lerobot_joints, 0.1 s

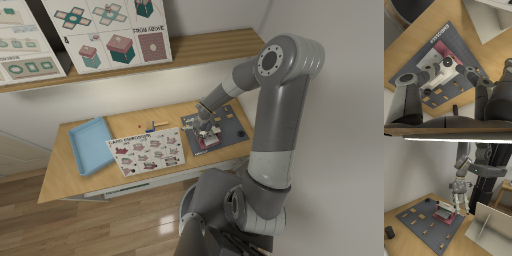R joints -13 41 27 122 -47 30 -22, 413 264 168, -1 1 -100, 9 100 1, 36, tips 0 -31 175, 30 124 157, 0 29 178, -30 125 157. Torso joints 928. Base. Head 20 61. Camera 2 180 979, 46 17 -87, 35 -94 0
{"j1.pos": -12.8, "j2.pos": 40.5, "j3.pos": 26.6, "j4.pos": 122.3, "j5.pos": -47.1, "j6.pos": 29.9, "j7.pos": -22.4, "grip.pos": 24, "thumb_x.pos": 0.0, "thumb_y.pos": -30.8, "thumb_z.pos": 175.5, "index_x.pos": 30.3, "index_y.pos": 124.5, "index_z.pos": 156.9, "middle_x.pos": 0.0, "middle_y.pos": 28.6, "middle_z.pos": 178.0, "ring_x.pos": -30.3, "ring_y.pos": 124.8, "ring_z.pos": 156.6, "t1.pos": 927.6, "forward.pos": 0.0, "left.pos": 0.0, "turn_left.pos": 0.0, "pan.pos": 20.2, "tilt.pos": 60.6}

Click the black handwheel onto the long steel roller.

{"j1.pos": -11.0, "j2.pos": 40.8, "j3.pos": 27.4, "j4.pos": 122.0, "j5.pos": -46.9, "j6.pos": 30.8, "j7.pos": -24.6, "grip.pos": 24, "thumb_x.pos": 0.0, "thumb_y.pos": -30.9, "thumb_z.pos": 175.4, "index_x.pos": 30.3, "index_y.pos": 123.8, "index_z.pos": 157.6, "middle_x.pos": 0.0, "middle_y.pos": 28.1, "middle_z.pos": 177.9, "ring_x.pos": -30.3, "ring_y.pos": 124.9, "ring_z.pos": 156.5, "t1.pos": 927.6, "forward.pos": 0.1, "left.pos": 0.0, "turn_left.pos": 0.0, "pan.pos": 20.2, "tilt.pos": 60.6}
